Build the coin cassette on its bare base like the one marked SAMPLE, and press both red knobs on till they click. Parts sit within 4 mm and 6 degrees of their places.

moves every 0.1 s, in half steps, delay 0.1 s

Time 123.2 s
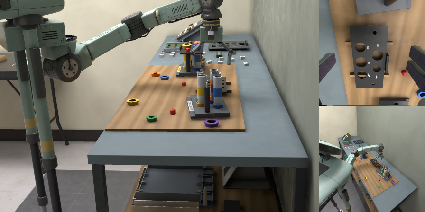C518 R550596663499600500401499513120e476560708

R510542559
R507534541
R504526524
R502516510
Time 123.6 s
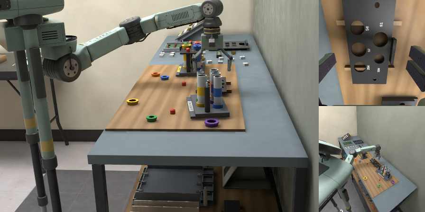C518 R552605676499600500401499513120e473565714

R501508504
hold
hold
hold
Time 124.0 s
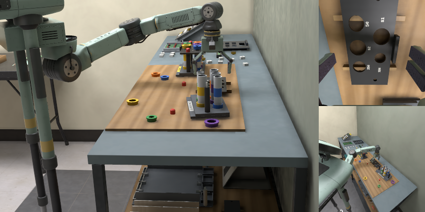C518 R552607678500600500401500513120e473566715

R500520500
R500542498
R500554498
R500548498500502498500
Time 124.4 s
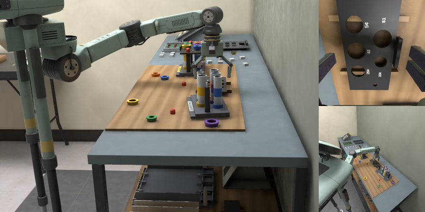C518 R552613678500600500401500513120e472568716

R500534500
R500522500500500500460
R500512500500500500460
R500506500500500500460
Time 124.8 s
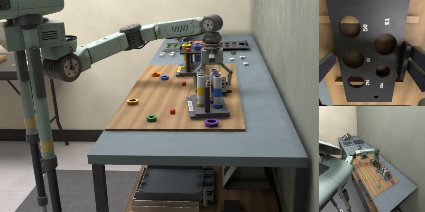C518 R552620677500600500401500513117e472572717

R500502500500500500460
R500500500500500500460
R500500500500500500490
R500500500500500500490
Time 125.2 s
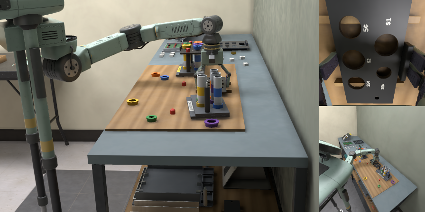C518 R552620678500600500401500513107e472572717

R500502500500500500490
hold
hold
R500482498
R499460496
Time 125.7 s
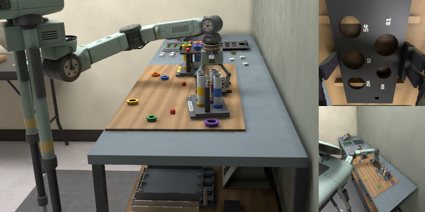C518 R552619677500600500401500513107e472572717

R498434488
R497416478500498500500
R496408472
R495406466500498500500
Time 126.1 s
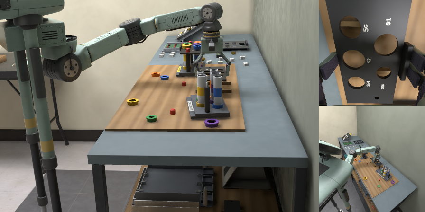C518 R552603674500600500401500512107e473564713

R489416447500498500500
R487436431500496500500
R484460413500494500500
R482478402500494500500
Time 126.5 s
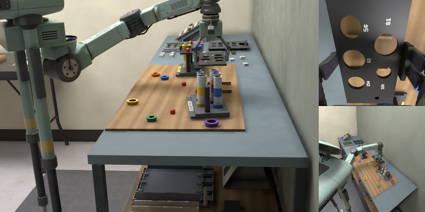C518 R549589662500600500400500510107e475557708

R481490398500494500500
R481492398500494500500e527496455
R481492398500494500500
R481492398500494500500
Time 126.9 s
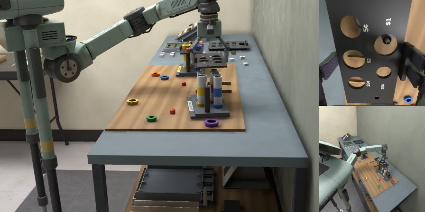C518 R545586640500600501400500505107e480554699

R483494406498494500500
R484494413498496500500
R487500429498496500500
R489504445
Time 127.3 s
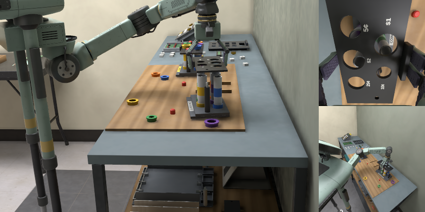C518 R541585621500600500400500501107e485552687

R495508466
R497508484500500500500
R499506496
hold
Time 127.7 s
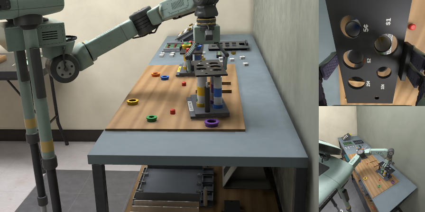C518 R540587614500600500400500500107e487552682

hold
R500500500
R500502500
R501510506
R502516512
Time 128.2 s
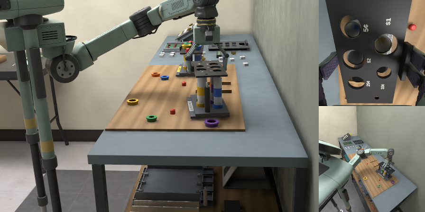C518 R540588614500600500400500500107e487552683

R504516510
R502512502
R500508500
R498504500
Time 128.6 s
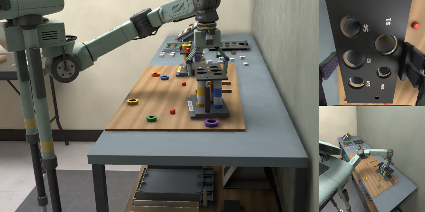C518 R541591616500600500400500500107e487554684

R498502500
R500504500
R500506500
R500506500
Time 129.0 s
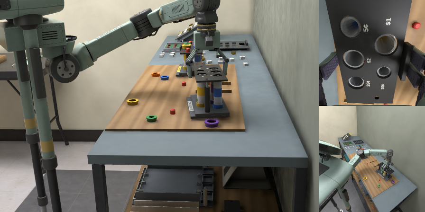C518 R541592616500600500400500500107e487555685

R500508500
R500508500
hold
hold
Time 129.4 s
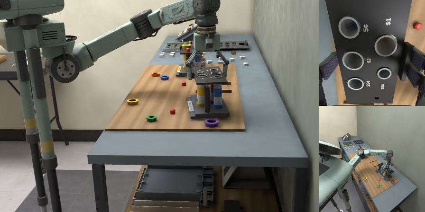C518 R541594616500600500400500500107e487555685

hold
R500506500
R500512500
R500514500
R500512500
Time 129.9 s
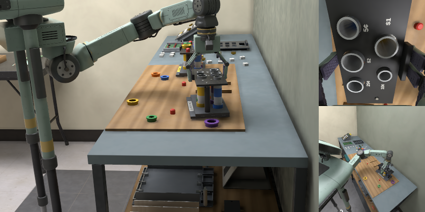C518 R541595616500600500400500500107e487556686

R500508500
R500506502500500498513
hold
R500502500500500500500
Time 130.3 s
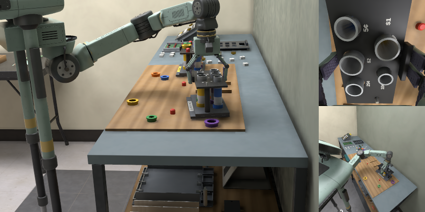C518 R541597616501600500400501500108e487557686

hold
hold
hold
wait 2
R500482500
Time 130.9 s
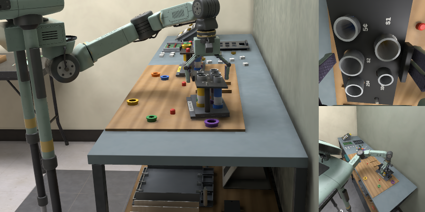C518 R541597616501600500400501500120e487557686

R500460500
R500436500
R499428494500500500460
R499440468500498500460
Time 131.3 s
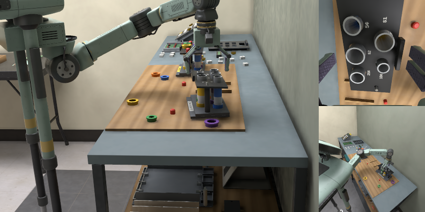C518 R541587616501600500400501500120e487554685

R498468438502496500460
R499498417502496500460
R497516407500496500460
R497524405498496500462
